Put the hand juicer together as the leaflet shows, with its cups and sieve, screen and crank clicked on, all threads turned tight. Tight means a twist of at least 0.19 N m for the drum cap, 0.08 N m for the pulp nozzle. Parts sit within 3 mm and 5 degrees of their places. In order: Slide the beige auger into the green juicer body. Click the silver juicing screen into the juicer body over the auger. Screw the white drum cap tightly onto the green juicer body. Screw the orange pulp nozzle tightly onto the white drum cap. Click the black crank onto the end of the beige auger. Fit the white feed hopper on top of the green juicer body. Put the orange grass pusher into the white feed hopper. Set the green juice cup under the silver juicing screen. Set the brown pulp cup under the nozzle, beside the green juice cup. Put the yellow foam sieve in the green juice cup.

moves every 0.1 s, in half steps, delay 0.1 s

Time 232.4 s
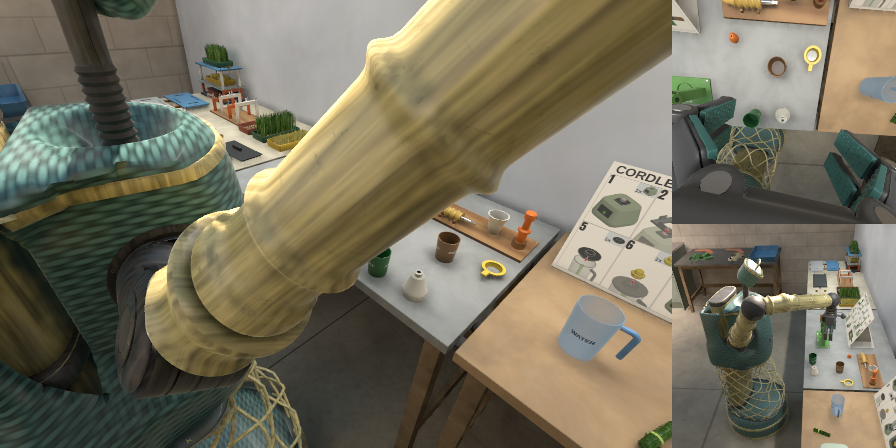C534 R568564404500600499548499412112e544479290

hold
B500500498
B500500492
B500500484
B500500476
B500500469
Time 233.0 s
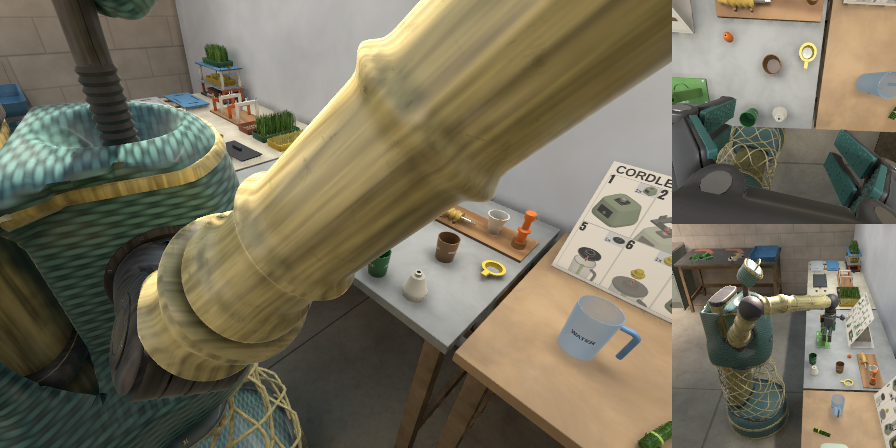C534 R570564399500600499545499411112e542479287

R500500498 B500500461
B500500454
B500500448
B500500442
R498498500 B500500436
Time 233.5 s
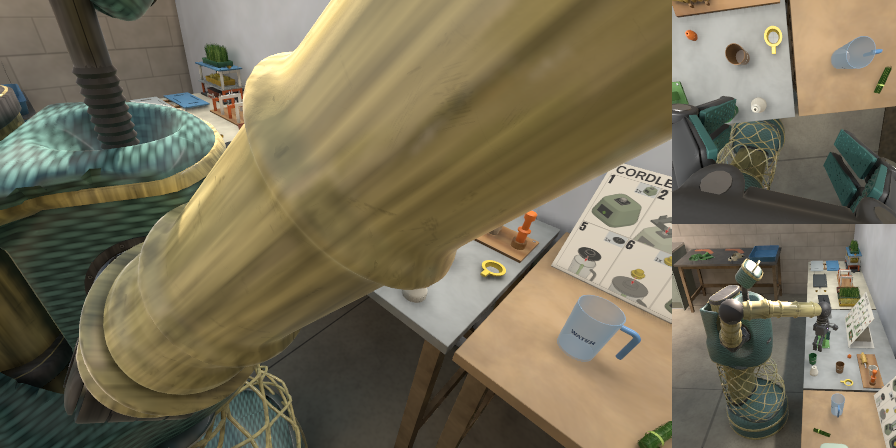C534 R577564372500600499529500404112e531479268

R498498498 B500500431
B500500427
B500500424
B500500421
B500500419
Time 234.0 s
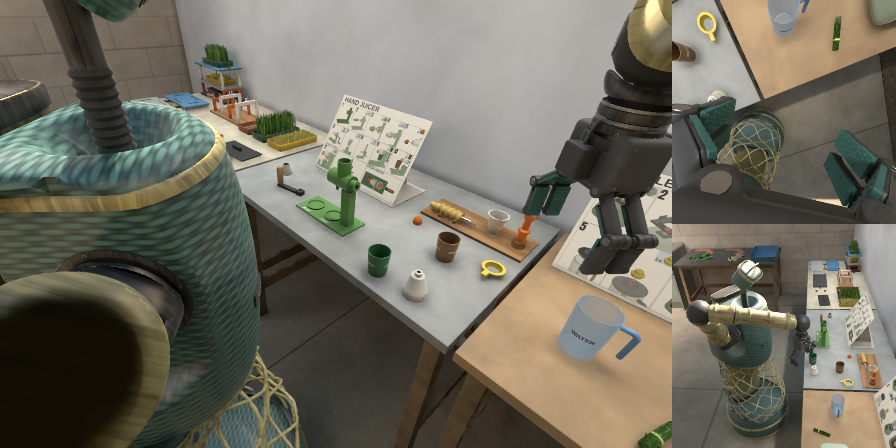C534 R577564329499600500502500400112e506479242

B500500418
B500500417
B500500417
B500500419
B500500421
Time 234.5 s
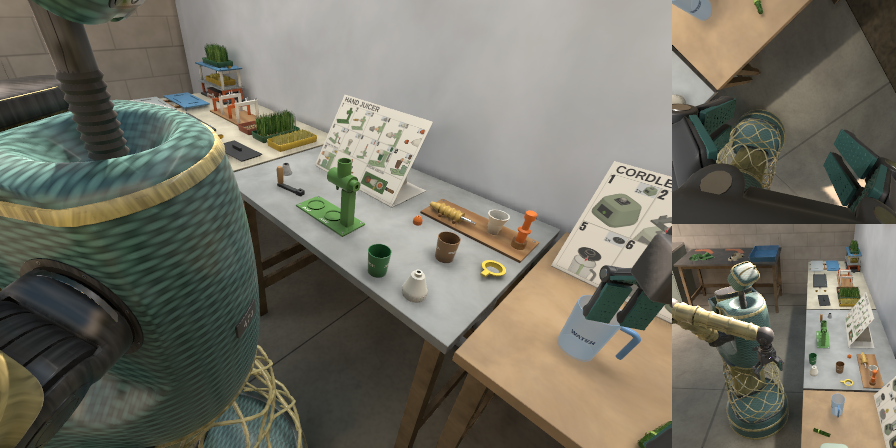C534 R563564281499600500471500404112e468479220

B500500424
B500500427
B500500430
B500500436
B500500441
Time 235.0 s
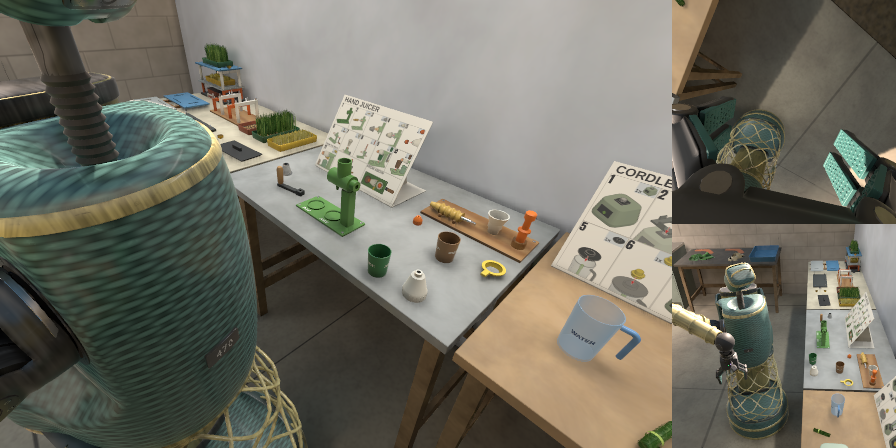C534 R538564244499600500446500416112e430479212

R502500502 B500500447
B500500454
B500500460
B500500467
R502500502 B500500475
